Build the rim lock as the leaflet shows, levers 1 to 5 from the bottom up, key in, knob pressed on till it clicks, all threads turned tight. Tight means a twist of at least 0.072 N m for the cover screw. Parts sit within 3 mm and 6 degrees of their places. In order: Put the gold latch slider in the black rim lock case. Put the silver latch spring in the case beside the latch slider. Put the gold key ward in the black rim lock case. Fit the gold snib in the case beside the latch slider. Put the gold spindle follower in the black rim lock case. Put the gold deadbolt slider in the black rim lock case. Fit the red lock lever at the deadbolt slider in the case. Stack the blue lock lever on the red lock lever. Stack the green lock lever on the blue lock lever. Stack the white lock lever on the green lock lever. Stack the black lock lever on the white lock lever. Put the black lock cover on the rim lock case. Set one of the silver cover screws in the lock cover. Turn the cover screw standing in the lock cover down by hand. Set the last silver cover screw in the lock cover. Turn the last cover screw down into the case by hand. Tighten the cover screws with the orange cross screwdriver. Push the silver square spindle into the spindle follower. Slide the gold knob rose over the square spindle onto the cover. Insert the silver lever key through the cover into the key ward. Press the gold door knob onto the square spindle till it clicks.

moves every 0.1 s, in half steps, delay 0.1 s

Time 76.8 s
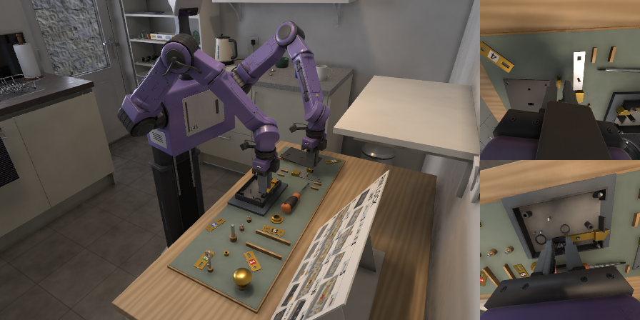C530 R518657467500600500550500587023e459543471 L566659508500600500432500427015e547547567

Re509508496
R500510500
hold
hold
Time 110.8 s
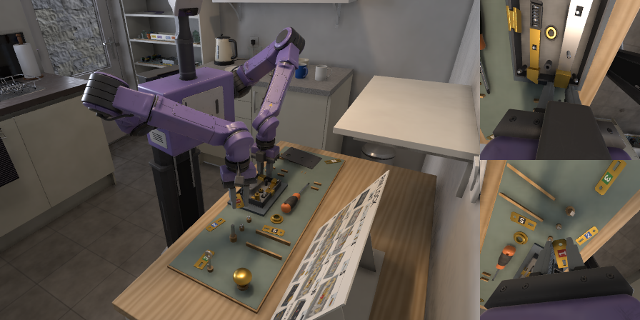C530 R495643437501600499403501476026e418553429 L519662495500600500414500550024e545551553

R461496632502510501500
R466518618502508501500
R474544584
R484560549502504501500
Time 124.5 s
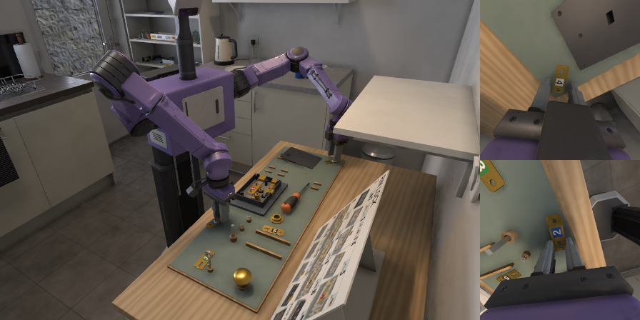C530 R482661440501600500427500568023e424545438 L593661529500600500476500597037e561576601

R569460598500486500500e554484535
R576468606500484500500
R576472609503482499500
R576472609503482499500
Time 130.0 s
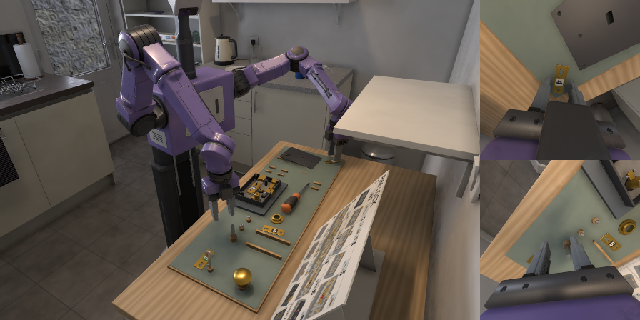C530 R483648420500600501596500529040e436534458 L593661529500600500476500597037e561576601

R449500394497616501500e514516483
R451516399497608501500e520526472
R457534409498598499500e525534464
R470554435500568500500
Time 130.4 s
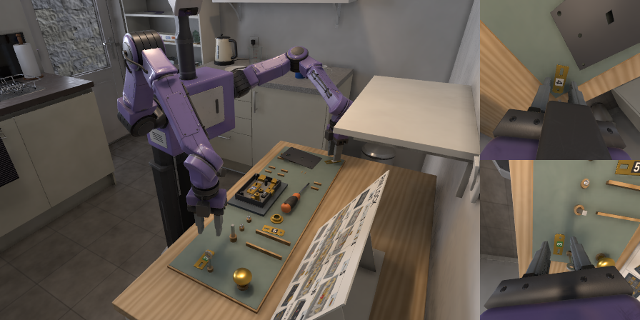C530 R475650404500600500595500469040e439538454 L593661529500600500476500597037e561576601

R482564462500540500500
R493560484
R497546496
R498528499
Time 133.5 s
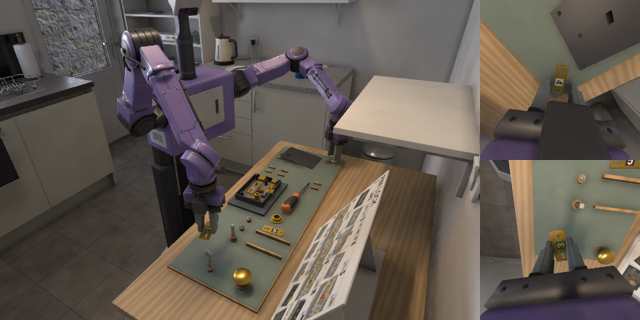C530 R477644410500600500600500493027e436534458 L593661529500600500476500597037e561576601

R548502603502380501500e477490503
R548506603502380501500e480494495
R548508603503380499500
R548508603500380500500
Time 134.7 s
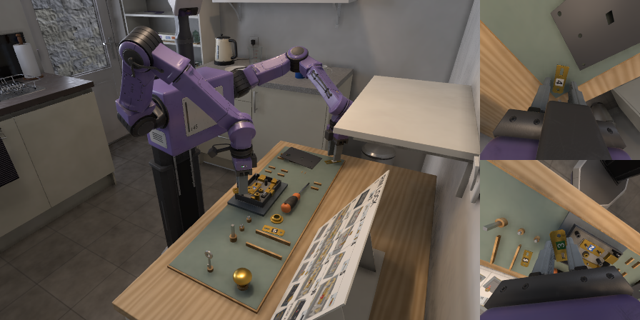C530 R501648458500600500466500594027e438537454 L593661529500600500476500597037e561576601

R548514598500382500500
R541524587501400498500
R533534569503420499500
R519538543503450499500
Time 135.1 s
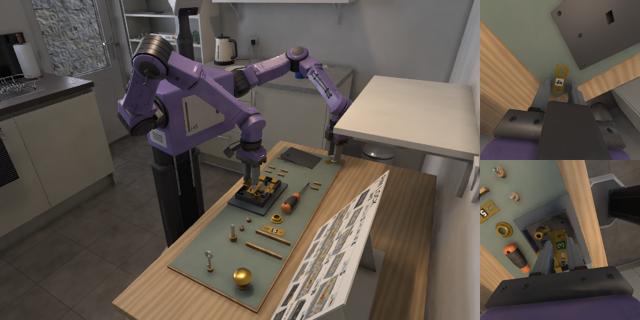C530 R507651472500600499420500560027e446542452 L593661529500600500476500597037e561576601

R510534524
R502524508
hold
hold
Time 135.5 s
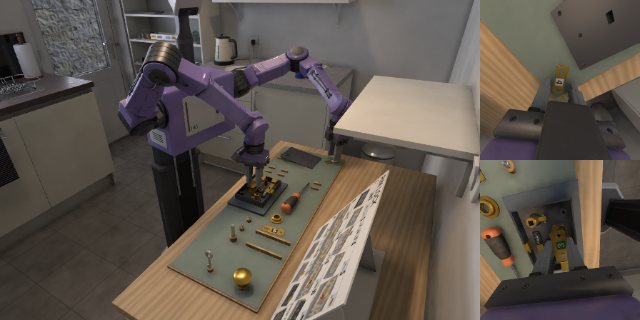C530 R509655475500600500414500550027e450545452 L593661529500600500476500597037e561576601

hold
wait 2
R498504499
R498510499
R498514499
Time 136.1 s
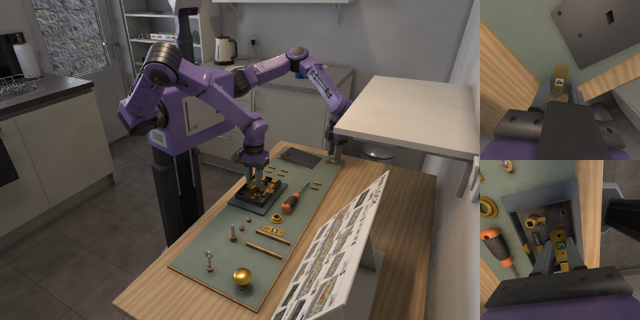C530 R508656475500600500414500550027e450545452 L593661529500600500476500597037e561576601

R500512500
hold
hold
hold
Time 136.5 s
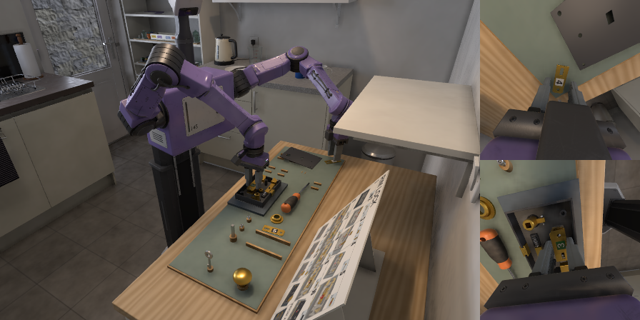C530 R508658475500600500414500550027e451546452 L593661529500600500476500597037e561576601

hold
R498508499
R500514500
R500514500
R500510500
hold
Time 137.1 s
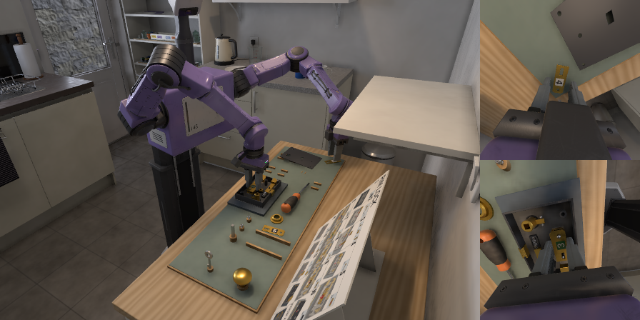C530 R509659475500600500414500550027e452547452 L593661529500600500476500597037e561576601

hold
hold
L500512500
L498524499
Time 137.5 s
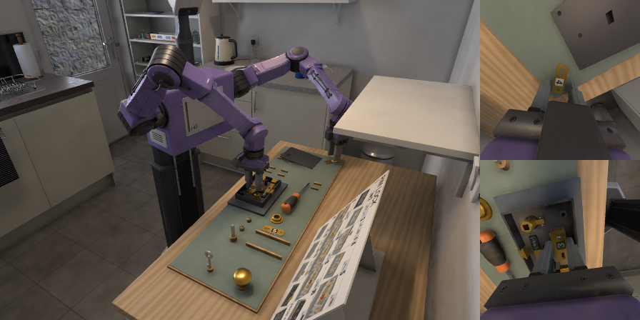C530 R508660475500600500414500550027e452547452 L593661529500600500476500597037e561576601

L497530501
L497528501
L499518502
hold
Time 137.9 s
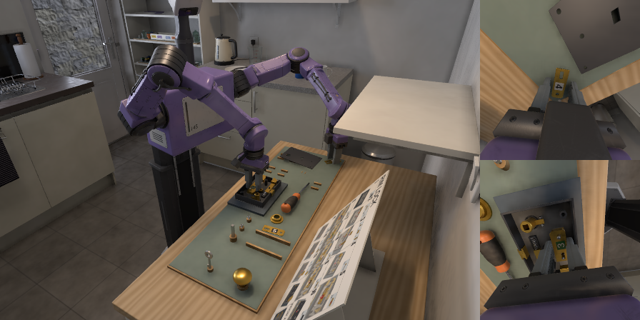C530 R508660475500600500414500550027e452547452 L593666529500600500476500597037e561577600

hold
hold
L500500500500500500477
hold
hold
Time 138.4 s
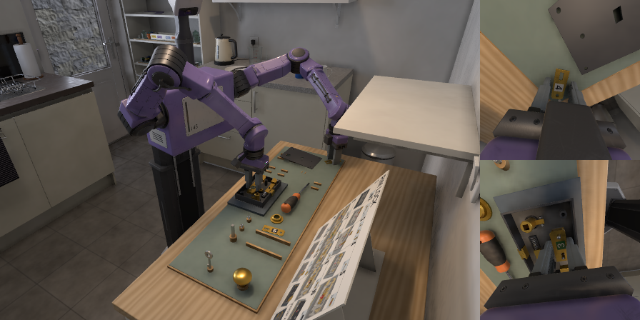C530 R508660475500600500414500550027e452547452 L593666529500600500476500597024e562578600

hold
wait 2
R500500500500500500510
R500500500500500500505
hold
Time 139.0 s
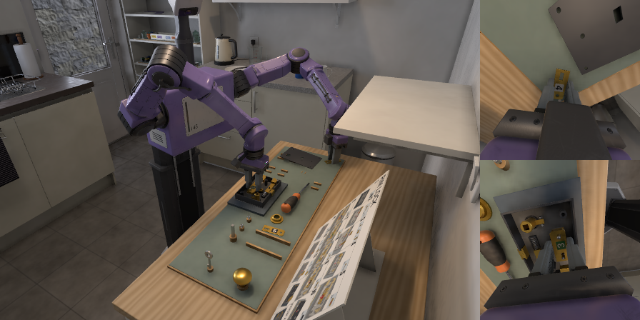C530 R508660475500600500414500550035e452547452 L593666529500600500476500597024e562578600

hold
R500490500 L497490498500502500500
R500472500 L493472496500504500500
R503454486498486499500 L473458483500522500500
R511444460500462500500 L439454461500548500500e497486498
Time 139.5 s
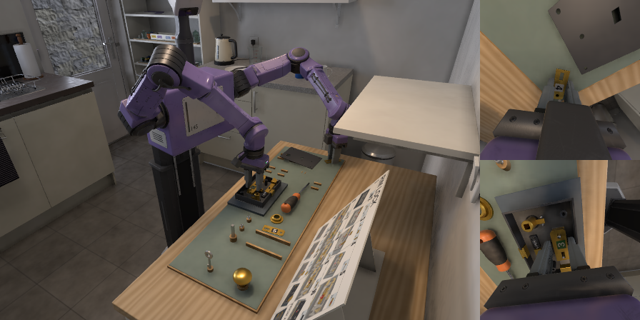C530 R509658475500600500413500550032e450546452 L592664529500600500477500597024e561576600

R522452428500432500500 L407462441501574498500e501486482
R530474402500408500500 L385470427501590498500
R537498385500394500500 L377480420500596500500
R538512379500386500500 L375484421500600500500
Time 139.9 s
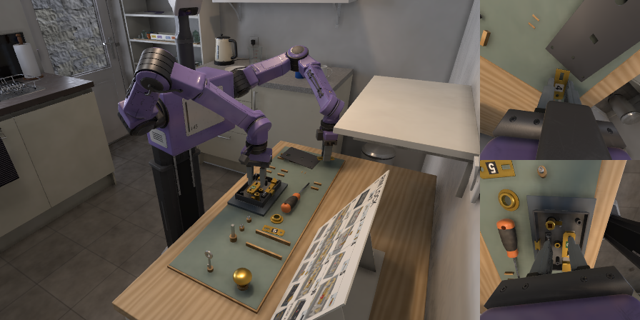C530 R512651465500600500401500516032e445552441 L578658520501600500516500599024e561574596

R541518378500384500500e487590424 L374484423499600502500
R539518377498382499500e490590435 L374484423499600502500e505488425
R539520377498384499500e494588446 L372484422499600502500e503490417
R538520379498386499500e500584459 L371484419499600502500e501494409
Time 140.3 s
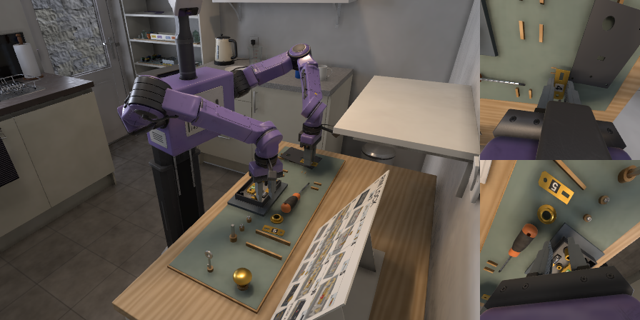C530 R519653446500600501411500454032e443566430 L559655507501600500565500576024e562571584

R534524391498396499500 L371484419499602502500e496494404
R528528408498412499500 L373484420499602502500e490498398
R521532434498436499500 L372484422499602502500e485502395
R513532461500462500500 L372484422499600502500e480506393
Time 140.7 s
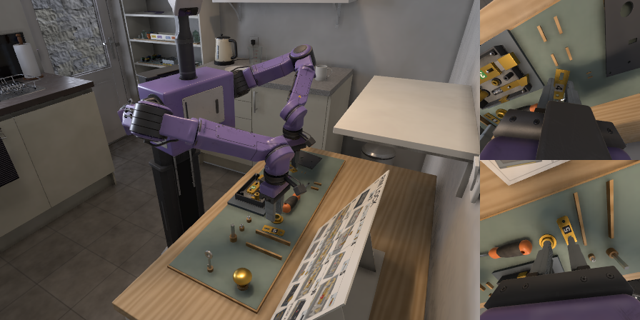C530 R524657429499600500449500414032e444577426 L539653495501600500595499530024e561570568

R507526483 L372484422499598502500e473510389
L374486423499596502500e469516391
R502506501499498497500 L388496430499588502500
L407510441499572502500
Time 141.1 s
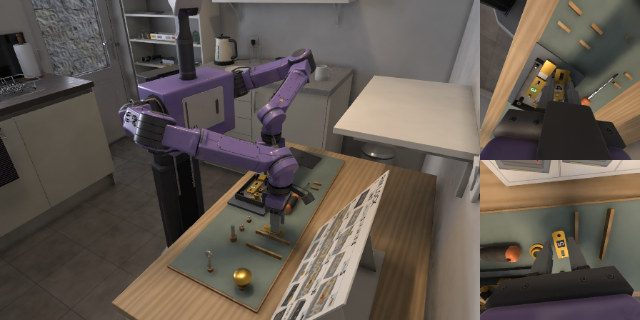C530 R525661425499600500459500409032e446580425 L519651482500600500597500477024e556572551

L436524459499552502500
L463530477
L484526488
L496518495
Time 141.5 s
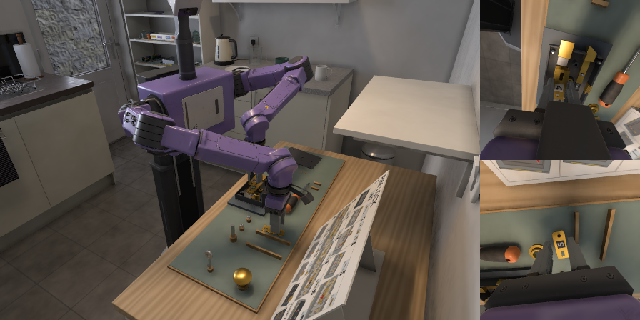C530 R525661425500600500459500409032e445580425 L509654476500600500587500451024e553575543

hold
hold
hold
hold
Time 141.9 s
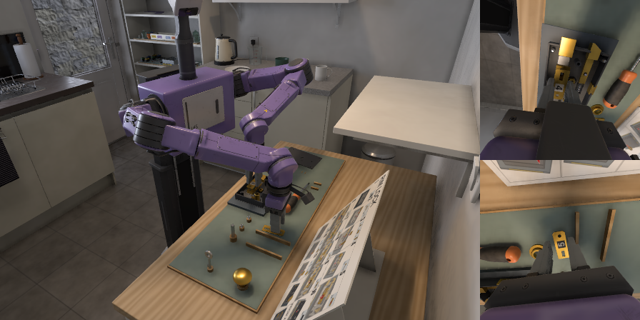C530 R525661425500600500459500409032e445580425 L509656476500600500587500450024e553576542

L499500502
L499504502
L499508502
L500512500
L500510500
hold
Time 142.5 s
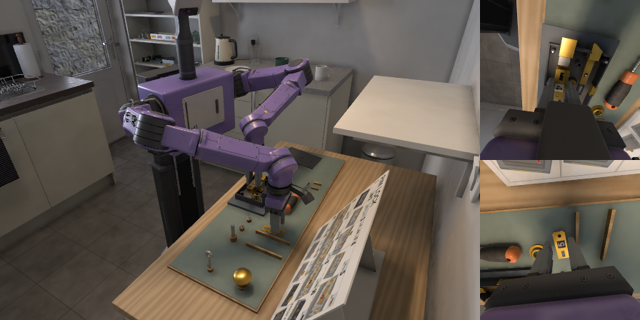C530 R525661425500600500459500409032e445580425 L508657476500600500587500450024e554577542

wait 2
L500502500
hold
L500506500
L500512500
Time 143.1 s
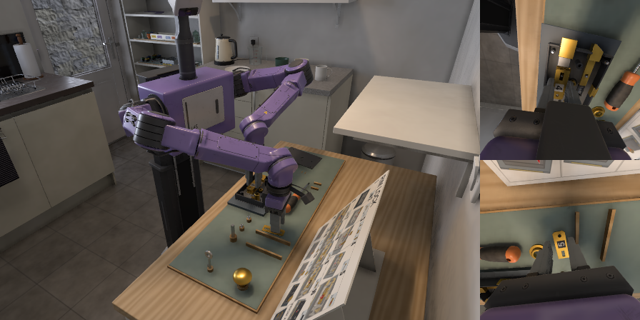C530 R525661425500600500459500409032e445580425 L509658476500600500587500450024e554577542

hold
hold
hold
hold
R488510505500500500503
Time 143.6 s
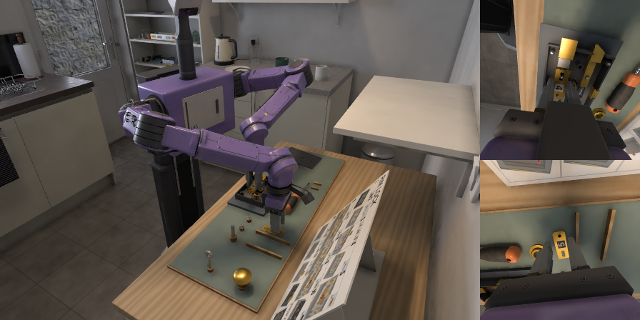C530 R525661425500600500459500409032e445580425 L509659476500600500587500450024e554578542

R479520509
R479528509
R485528506500498500500
R492522502
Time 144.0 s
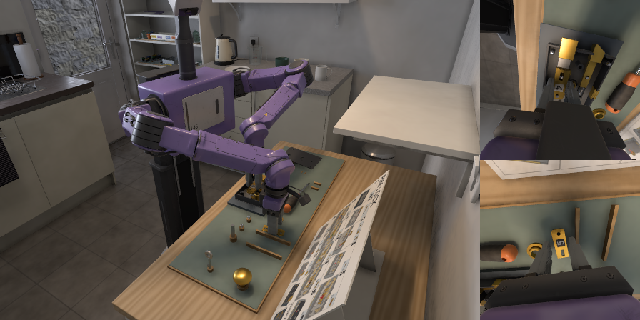C530 R523664426500600500459500409035e444580424 L509659476500600500587500450024e554578542

hold
hold
hold
R500500500500500500480
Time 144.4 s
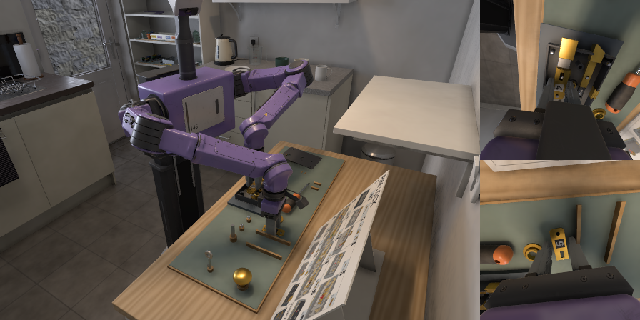C530 R522666427500600500460500408035e443581424 L509659476500600500587500450024e554578542

hold
hold
hold
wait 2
L500500500500500500510
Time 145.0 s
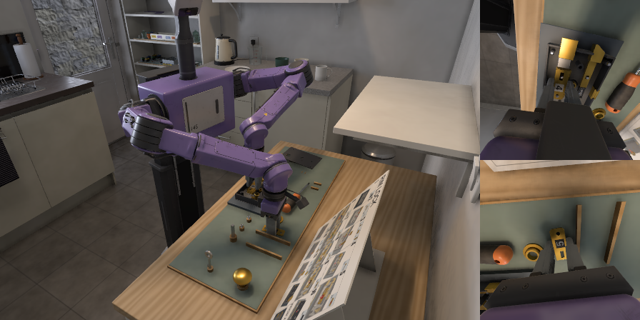C530 R522666427500600500460500408025e444581424 L509659476500600500587500450024e554578542

L500500500500500500504
hold
hold
L500490500
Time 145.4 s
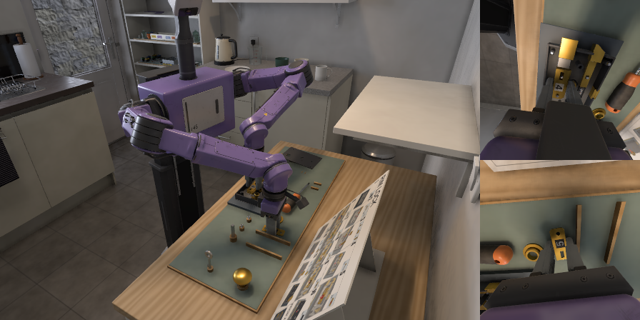C530 R522666427500600500460500408025e444581424 L509659476500600500587500450028e554578542

L500470500
L509454509497480501525e508474527
L523452524492446502500e516464553
L539464538486412504500
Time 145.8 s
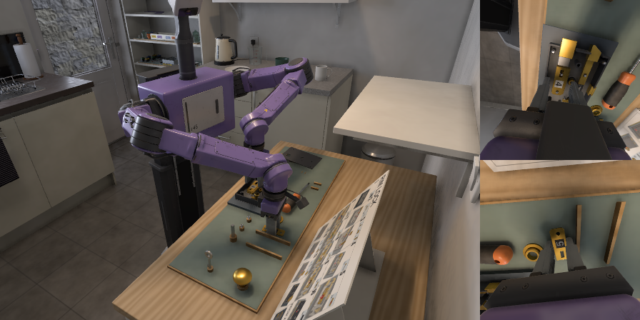C530 R522666426500600500460500408025e444581424 L510654477499600499591500459053e554574545

L549480548482392504500
L556492552481382501500
L558498553480380498500e507452577
L557500555481380494500e498452565
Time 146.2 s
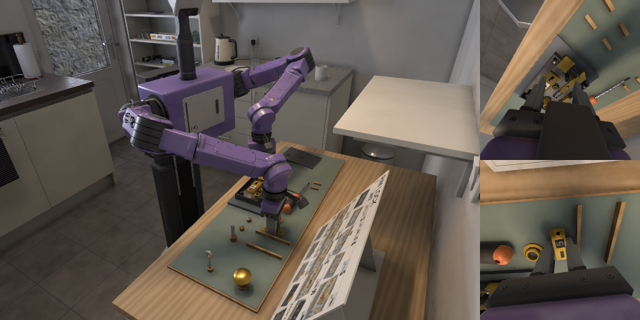C530 R522666427500600500460500408025e444581424 L518651485503599488598500519053e557566558

L558502556482380492500
L558502556484380488500
L559502558487380486500e470442525
L559502558490382485500
